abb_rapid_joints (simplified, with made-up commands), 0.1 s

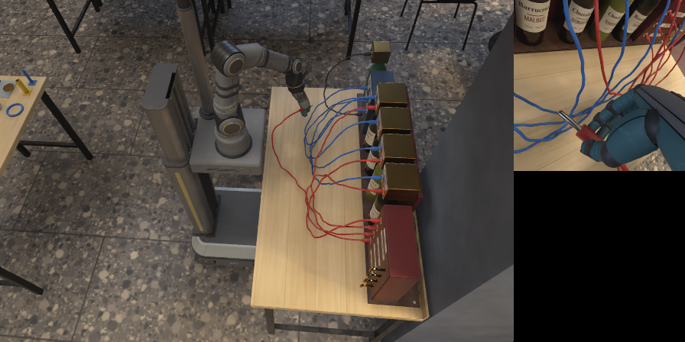R joints -18 0 23 132 153 -50 -58, 329 165 229, -4 31 -95, 48 -83 -29, 10, tips 12 28 104, 17 50 105, 3 51 105. Torso joints 577. Base. Camera 296 -903 1476, -9 52 -85, 100 8 -5
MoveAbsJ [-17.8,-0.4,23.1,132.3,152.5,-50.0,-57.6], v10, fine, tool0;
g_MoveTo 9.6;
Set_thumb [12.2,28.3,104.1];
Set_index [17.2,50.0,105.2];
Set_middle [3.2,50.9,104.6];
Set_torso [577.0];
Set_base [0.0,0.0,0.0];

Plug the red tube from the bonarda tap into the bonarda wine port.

MoveAbsJ [-12.4,-2.2,17.7,126.1,154.4,-57.0,-61.4], v300, fine, tool0;
g_MoveTo 0.0;
Set_thumb [14.7,46.9,97.1];
Set_index [16.7,37.0,100.3];
Set_middle [3.6,46.1,102.6];
